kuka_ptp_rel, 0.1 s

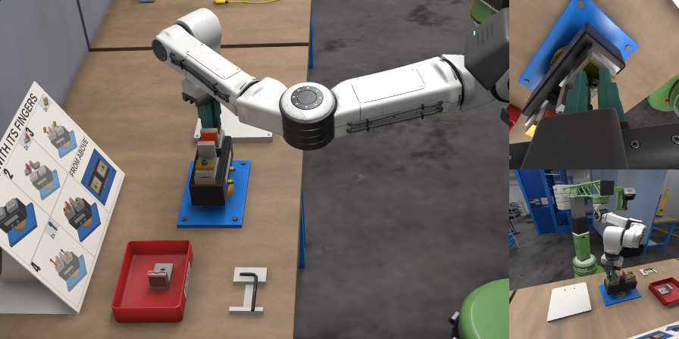R joints 2 85 78 68 -81 -99 -3, 796 -359 153, 0 0 -100, -91 -42 0, 13. Torso joints 409. Base. Camera 1137 988 1117, -24 -75 -62, -93 36 -8

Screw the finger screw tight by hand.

PTP_REL {A1 -0.05, A2 0.01, A3 0.19, A4 0.01, A5 -0.08, A6 0.10, A7 12.28}
GRIP(0.0)
